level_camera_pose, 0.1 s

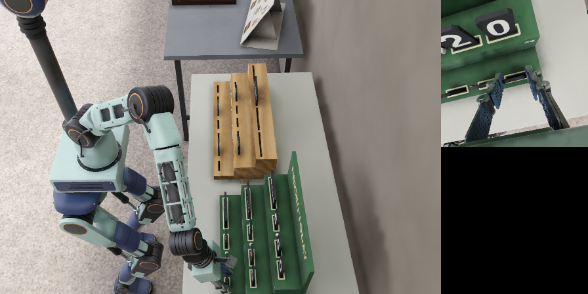R 5 1221 449, 36 93 0, 2 -1 -100, 43. Base. Camera 1310, -1 79 61, 100 1 0
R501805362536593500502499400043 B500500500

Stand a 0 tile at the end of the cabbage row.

R501805362536593500502499400053
